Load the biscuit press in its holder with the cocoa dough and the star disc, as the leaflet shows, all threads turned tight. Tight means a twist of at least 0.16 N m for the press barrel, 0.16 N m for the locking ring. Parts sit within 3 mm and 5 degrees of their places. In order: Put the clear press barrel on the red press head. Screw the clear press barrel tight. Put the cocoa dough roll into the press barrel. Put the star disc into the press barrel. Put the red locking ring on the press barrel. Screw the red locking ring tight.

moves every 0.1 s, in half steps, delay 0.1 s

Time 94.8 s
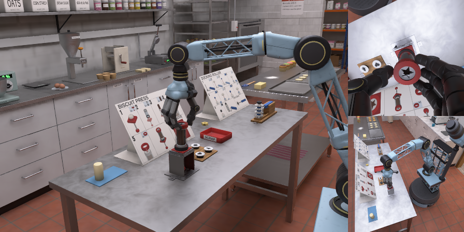C518 R505608569500600500406500466053t500463676i530528678m500539678r470529678e617537537

R501500498500584500500t500513497r500497498
R501500498498584499500i500497499m500487498r500496499
R500500500498584499500
R500500500500584500500m500486498
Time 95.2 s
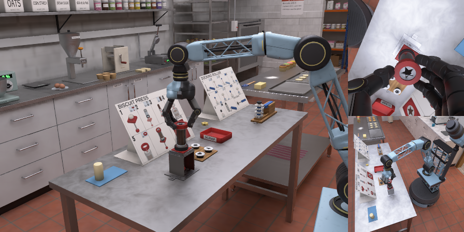C518 R505608569500600499404500529052t500465675i530526676m500540678r470528677e616537535

R501500498500584500500
R501500498500584500500
R498500499498584499500
R498500499498584499500
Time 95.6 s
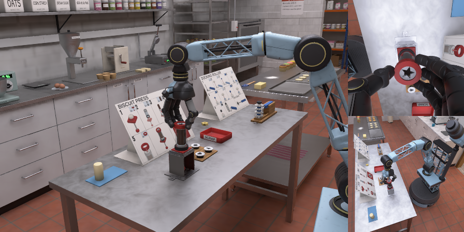C518 R505608569500600500447500585052t500465675i530526676m500540678r470528677e615537532

R500500500500584500500
R501500498500582500500
R498500499498582499500
R497502501498584499500
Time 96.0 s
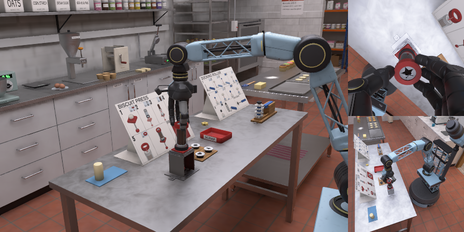C518 R505608569500600500499500600052t500465675i530526676m500540678r470528677e614537530

R498502499500570500500
R501500498500548500500
R502500501500534500500
R500502500498530499500
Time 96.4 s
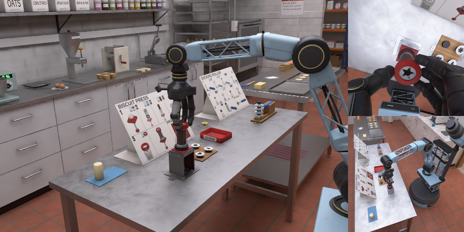C518 R505608569500600500539500592052t500465675i530526676m500540678r470528677e614537529

R500502500498528499500
R500502500500528500500
R502500501499530502500
R500500500499530502500
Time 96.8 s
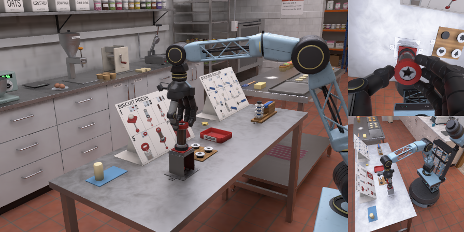C518 R504608569500600500561500579052t500465675i530526676m500540678r470528677e613537528

R500502500500530500500
R500502500498530499500
R502502501498526499500
R502502501500518500500
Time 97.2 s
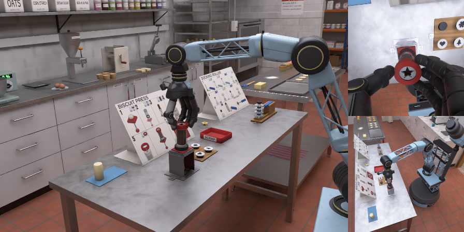C518 R504608569500600500575500566051t500465675i530526676m500540678r470528677e612537528

R500500500500514500500
R500500500500512500500
R500502500500510500500
R502500501499510502500
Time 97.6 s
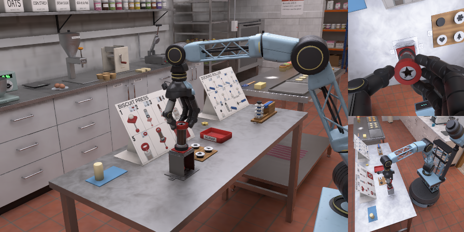C518 R504608569500600500579500561052t500465675i530526676m500540678r470528677e612537527

R502500501499512502500
R500502500500512500500
R500500500500498500500
hold
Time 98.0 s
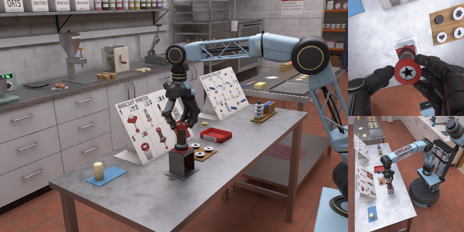C518 R504608569500600500580500559052t500465676i530526676m500540679r470527677e612537527

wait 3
Rt500509498i500498500m500489498
Rt500503500i500499500m500496500r500499500
Rt500499500i500501500m500501500r500501500
hold
Rt500499500i500502500m500501500r500501500
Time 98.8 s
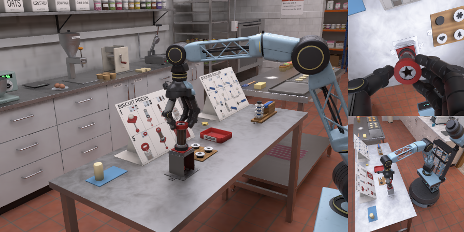C518 R504608569500600500581500559055t500463676i530527677m500541679r470528677e613537527

Ri500502500m500501500r500502500
Rt500498500i500503500m500503500r500503500
Rt500494499i500509500m500506499r500509500
Rt500489500i500514501m500508500r500514501
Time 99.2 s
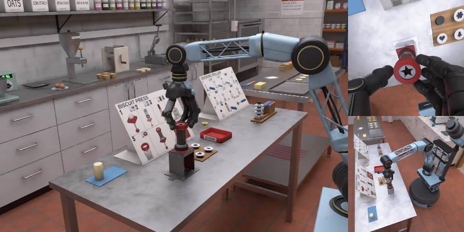C518 R504608569500600500581500559062t500460676i530532677m500545678r470533677e613537527

Rt500487500i500517502m500510500r500516501
Rt500488500i500516501m500511500r500515501
Rt500490500i500513500m500509499r500512500
Rt500494500
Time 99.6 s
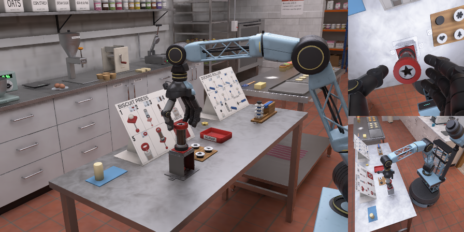C518 R504608569500600500581500559086t500447676i530550678m500557678r470550678e613537527

Ri500504500m500501500
Rm500499500
Rm500497500
Rm500497500
Rm500497500
R500498500
R500484500m500498500
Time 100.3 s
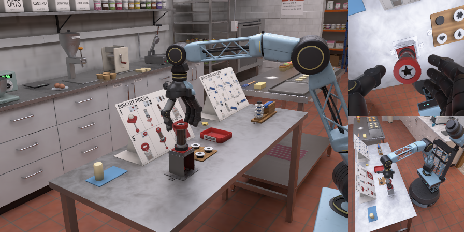C518 R504608569500600500581500559086t500445676i530553678m500554678r470553678e613537527

R502468501
R510450498504500513500
R519440494508498529500
R530442491507498538500
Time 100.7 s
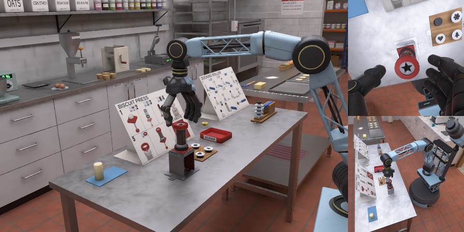C518 R505600569493600502581504559085t500445676i530553678m500553678r470553678e621534525

R530458491508498540500
R532468490510498541500
R538470488510498541500
R540472489510498541500
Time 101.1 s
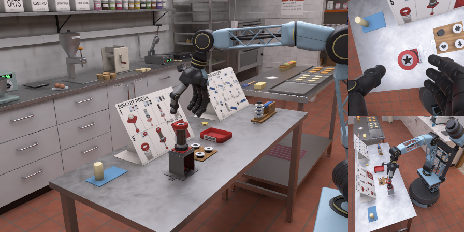C518 R512591567461592509574526562085t500445676i530553678m500553678r470553678e648528522

R538476488510498537500
R539478486508500531500
R530486491506500523500
hold
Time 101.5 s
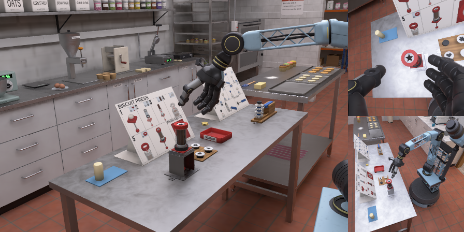C518 R519586564441579514566538564085t500445676i530553678m500553678r470553678e670527519

hold
hold
hold
hold
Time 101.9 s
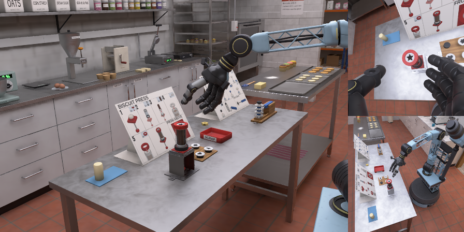C518 R519586564440579514566539565085t500445676i530553678m500553678r470553678e671527519

hold
hold
hold
hold
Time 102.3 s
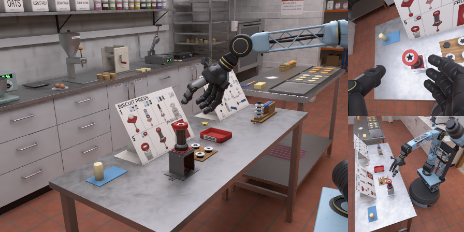C518 R519586564440579514566539565085t500445676i530553678m500553678r470553678e671527519

hold
hold
hold
hold
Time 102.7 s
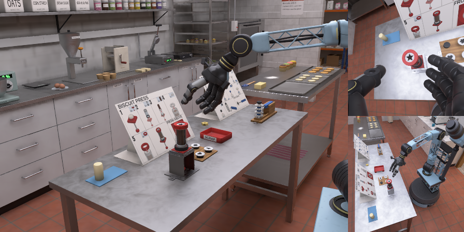C518 R519586564440579514566539565085t500445676i530553678m500553678r470553678e671527519

done
